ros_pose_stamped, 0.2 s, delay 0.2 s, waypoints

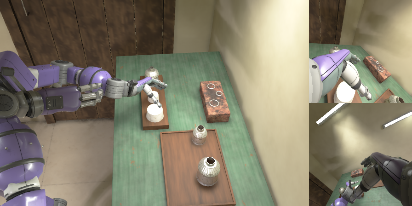R 359 90 491, 8 87 -49, 100 -7 4, 96, tips 15 -12 123, 21 106 124, 4 106 125, -13 107 122. L 573 402 163, 79 -10 -61, -13 -99 0, 96, tips 15 12 123, 21 -105 125, 4 -106 126, -12 -107 122. Base. Camera 619 -500 1060, -6 69 -72, 100 8 -1
right_pose: {position: {x: 0.3588, y: 0.0904, z: 0.4912}, orientation: {x: -0.625, y: -0.596, z: -0.379, w: 0.332}}
right_gripper: {position: 0.0960}
right_thumb: {thumb_x: 0.0150, thumb_y: -0.0120, thumb_z: 0.1231}
right_index: {index_x: 0.0211, index_y: 0.1056, index_z: 0.1242}
right_middle: {middle_x: 0.0040, middle_y: 0.1063, middle_z: 0.1253}
right_ring: {ring_x: -0.0125, ring_y: 0.1067, ring_z: 0.1216}
left_pose: {position: {x: 0.5734, y: 0.4018, z: 0.1634}, orientation: {x: 0.894, y: -0.059, z: 0.443, w: 0.027}}
left_gripper: {position: 0.0960}
left_thumb: {thumb_x: 0.0151, thumb_y: 0.0120, thumb_z: 0.1230}
left_index: {index_x: 0.0209, index_y: -0.1045, index_z: 0.1246}
left_middle: {middle_x: 0.0042, middle_y: -0.1061, middle_z: 0.1255}
left_ring: {ring_x: -0.0124, ring_y: -0.1070, ring_z: 0.1217}
base: {forward: 0.0000, left: 0.0000, turn_left: 0.000}

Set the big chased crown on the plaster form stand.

right_pose: {position: {x: 0.3588, y: 0.0906, z: 0.4912}, orientation: {x: -0.625, y: -0.595, z: -0.379, w: 0.333}}
left_pose: {position: {x: 0.6437, y: 0.2766, z: 0.1472}, orientation: {x: 0.874, y: -0.150, z: 0.455, w: 0.081}}
left_thumb: {thumb_x: 0.0150, thumb_y: 0.0124, thumb_z: 0.1225}
left_index: {index_x: 0.0209, index_y: -0.1050, index_z: 0.1245}
left_middle: {middle_x: 0.0043, middle_y: -0.1062, middle_z: 0.1254}
left_ring: {ring_x: -0.0123, ring_y: -0.1063, ring_z: 0.1217}
